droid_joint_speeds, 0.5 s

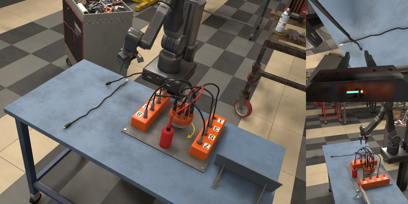R joints 4 23 113 -19 50 -69, 391 -137 159, -9 -24 -97, 98 -21 -4, 46. Torso joints 500. Base. Camera 1569 529 1028, -73 -29 -62, -46 88 14

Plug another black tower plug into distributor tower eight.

[0.36, 0.45, -0.14, -0.03, -0.23, -0.95, 0.59, 0.000, 0.000, 0.000, 0.000]
